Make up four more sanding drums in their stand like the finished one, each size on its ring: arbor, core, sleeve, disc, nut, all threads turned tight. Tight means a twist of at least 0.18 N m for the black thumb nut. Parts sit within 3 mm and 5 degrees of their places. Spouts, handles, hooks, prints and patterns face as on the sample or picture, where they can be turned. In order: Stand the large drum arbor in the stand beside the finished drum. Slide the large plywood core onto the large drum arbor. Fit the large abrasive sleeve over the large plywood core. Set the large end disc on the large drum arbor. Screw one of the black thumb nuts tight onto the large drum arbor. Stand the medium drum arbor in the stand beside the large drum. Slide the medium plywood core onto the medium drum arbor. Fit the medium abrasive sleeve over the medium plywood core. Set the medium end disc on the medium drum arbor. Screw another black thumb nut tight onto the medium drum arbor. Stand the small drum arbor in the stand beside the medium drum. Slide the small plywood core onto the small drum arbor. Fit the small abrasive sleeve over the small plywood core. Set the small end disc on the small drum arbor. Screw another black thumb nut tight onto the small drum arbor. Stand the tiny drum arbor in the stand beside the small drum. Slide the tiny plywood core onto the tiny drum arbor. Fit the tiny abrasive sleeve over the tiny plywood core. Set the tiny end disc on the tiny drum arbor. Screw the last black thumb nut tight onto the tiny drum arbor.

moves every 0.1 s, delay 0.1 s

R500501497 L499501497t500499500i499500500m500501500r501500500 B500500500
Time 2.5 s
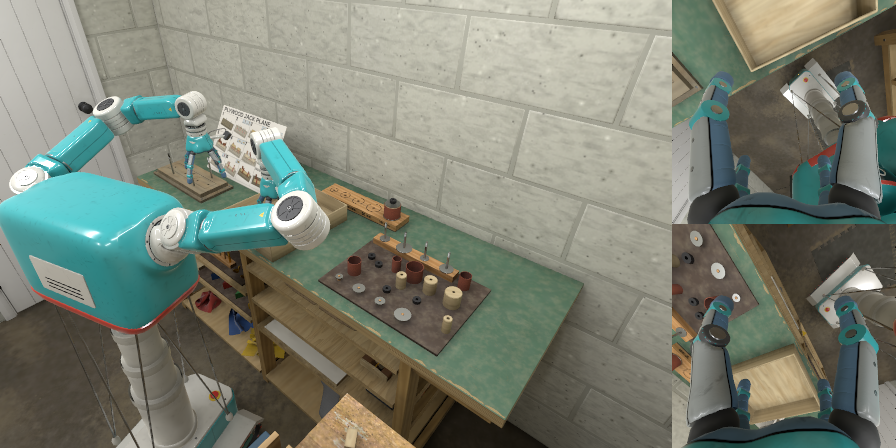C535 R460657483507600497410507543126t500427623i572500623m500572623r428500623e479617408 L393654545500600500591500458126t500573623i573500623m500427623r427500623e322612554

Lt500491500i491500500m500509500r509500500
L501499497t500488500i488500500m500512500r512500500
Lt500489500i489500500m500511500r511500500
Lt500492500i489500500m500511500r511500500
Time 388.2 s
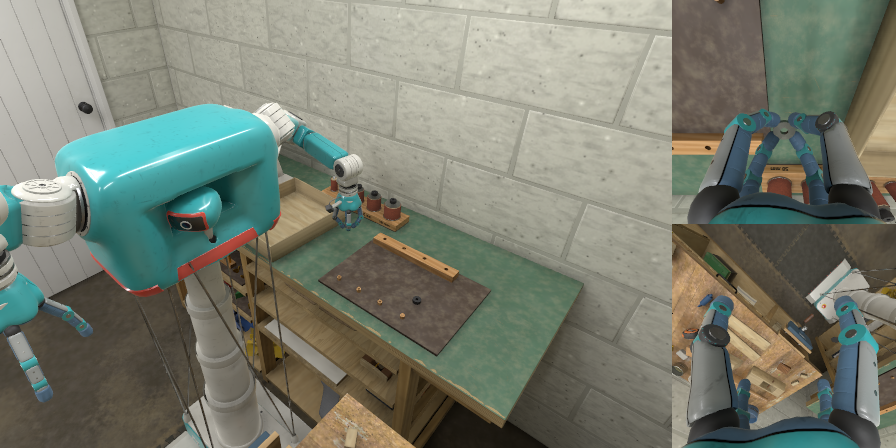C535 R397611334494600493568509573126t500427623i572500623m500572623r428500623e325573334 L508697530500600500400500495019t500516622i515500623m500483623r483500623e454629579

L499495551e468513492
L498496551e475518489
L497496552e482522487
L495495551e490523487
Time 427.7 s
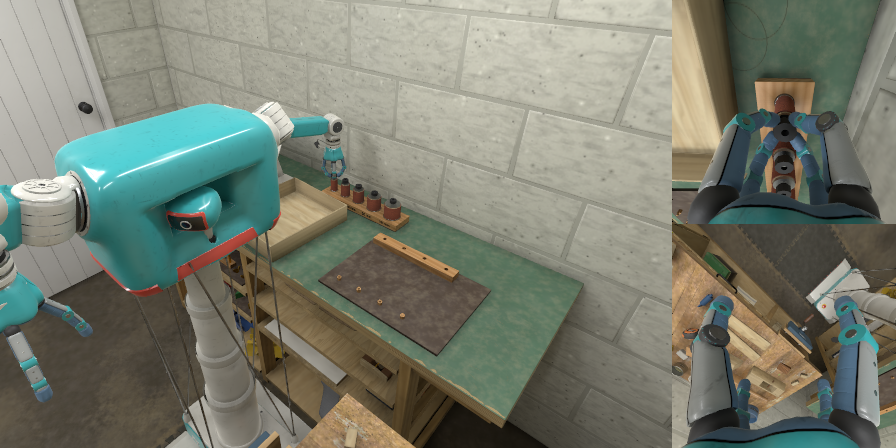C535 R397611334495600493568509573126t500427623i572500623m500572623r428500623e325573334 L494699621500600500493500600019t500517623i515500622m500484623r482500623e435631575

L499501498500550500500m502516492
L499501497500532500500m502516492
Lm502516492
Lm502516492
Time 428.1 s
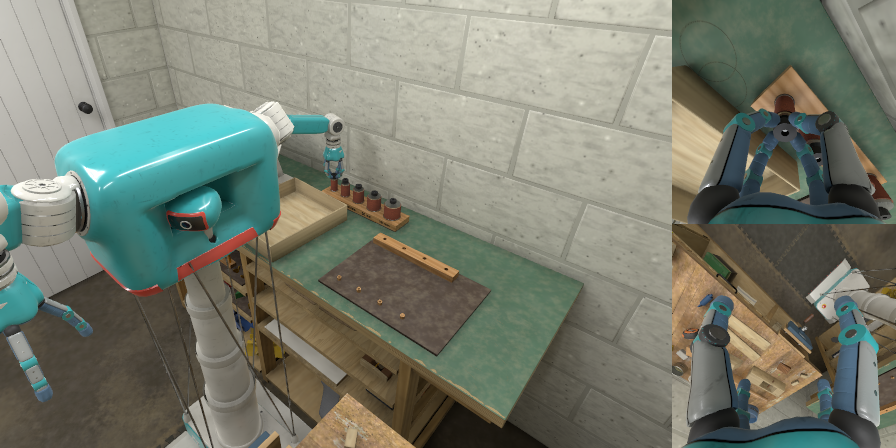C535 R397611334495600493568509573126t500427623i572500623m500572623r428500623e325573334 L495699621499600500566501575019t500517623i515500622m500484623r482500622e435627577

Lm503516492
Lt500492496i491500496m502512494r510500495
L499500497500497499500t500497499i497500499m501504499r504500499
L499501497500495499500t500501500i501500500m500499500r499500500
L499501498500496500500t500502500i502500500m500498500r498500500
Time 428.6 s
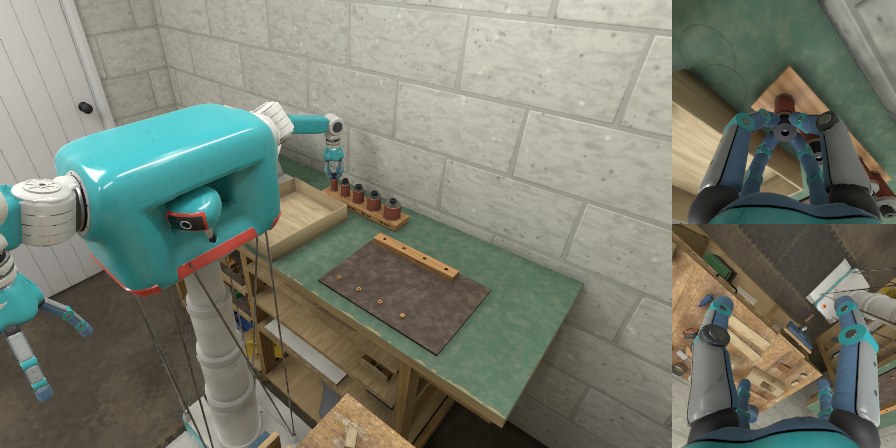C535 R397611334495600493568509573126t500427623i572500623m500572623r428500623e325573334 L495699621500600500565500576020t500517623i516500623m500484623r482500623e434627577

L499501498500497500500t500503500i503500500m500497500r497500500
L499501498500490500500t500503500i503500500m500497500r497500500
L499500498500480500500r499500500
L498500498500464500500e520514499
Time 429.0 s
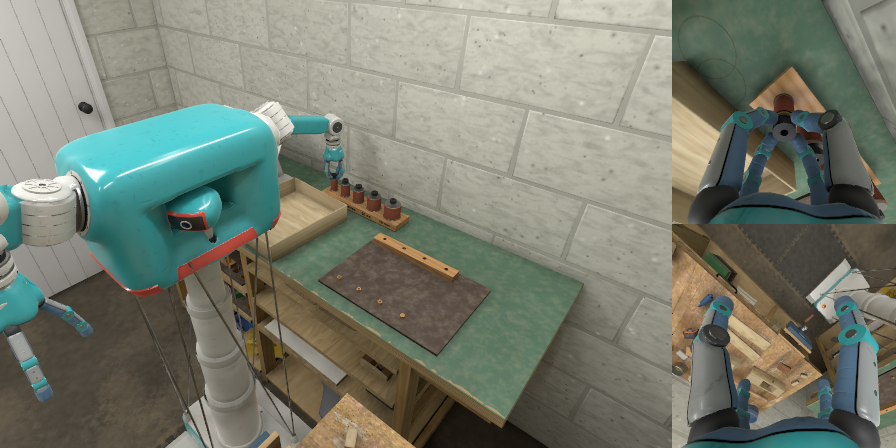C535 R397611334495600493568509573126t500427623i572500623m500572623r428500623e325573334 L495699621500600500558500581026t500520623i519500623m500481623r479500623e434628577

L498500498500452500500i502500500m500498500
L499501497499447500500t500501500i502500500r499500500
L499500498499445500500
L499500498500445500500
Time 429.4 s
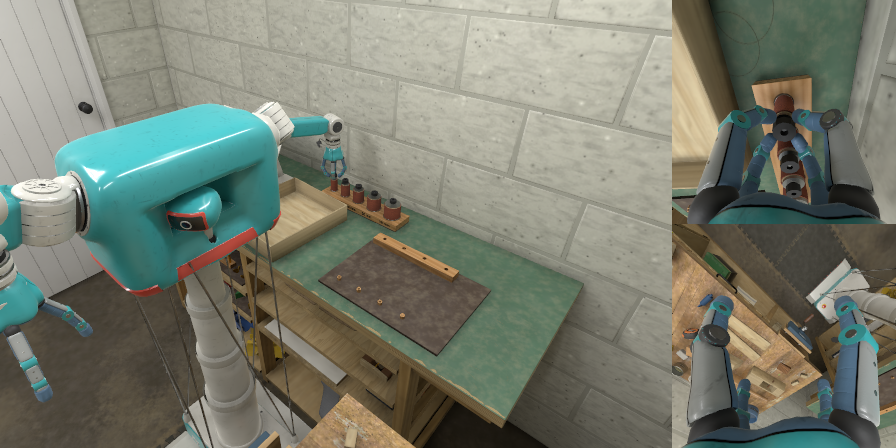C535 R397611334495600493568509573126t500427623i572500623m500572623r428500623e325573334 L495699621500600500507500600029t500521623i520500623m500479623r479500623e435632575

L499500498500446500500i501500500
L499500498500446500500e523516497
L499501498499446500500
L499501497499445500500
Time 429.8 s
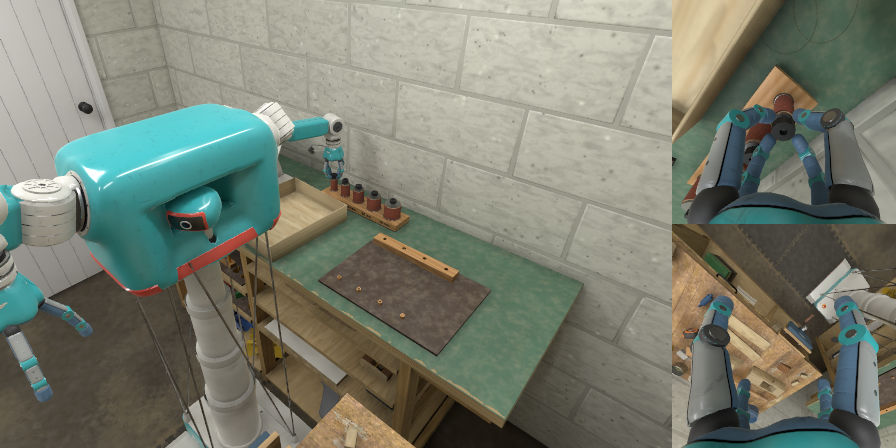C535 R397611334495600493568509573126t500427623i572500623m500572623r428500623e325573334 L495699621500600500424500565031t500522623i522500623m500478623r478500623e435637573

L499500498500445500500
L499500498500445500500
L499500498500446500500
L499500498499446500500
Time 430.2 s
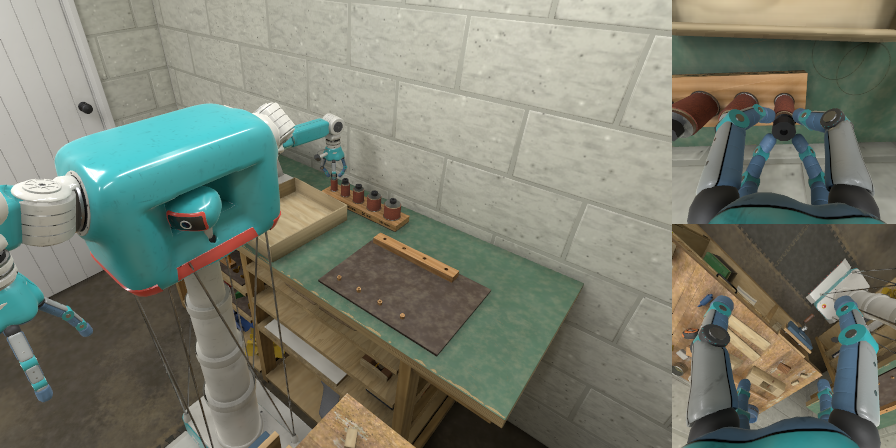C535 R397611334495600493568509573126t500427623i572500623m500572623r428500623e325573334 L495699621500600500401500487031t500522623i522500623m500478623r478500623e437643570

L499500498499445499500
L499500498500446500500e527513496
L500500498500445500500
L500500497500445500500
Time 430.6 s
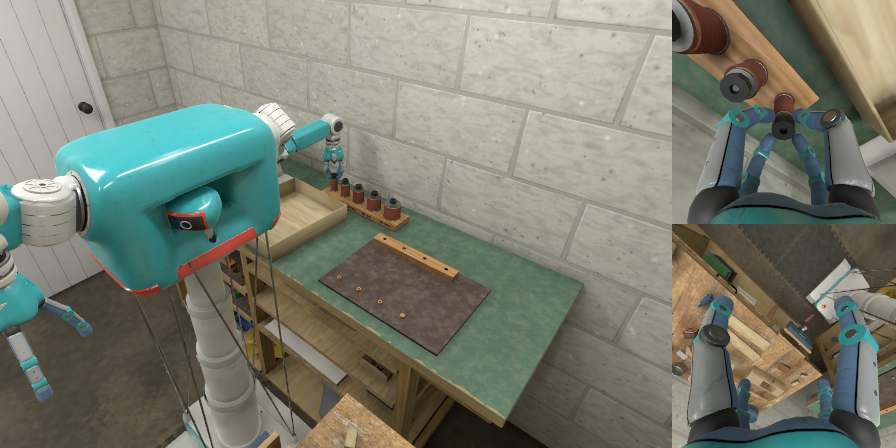C535 R397611334495600493568509573126t500427623i572500623m500572623r428500623e325573334 L494699621500600500442500419031t500522623i522500623m500478623r478500623e441649567

L499500498500446500500
L499500498500446499500
L499500498500446499500
L500500498499446500500
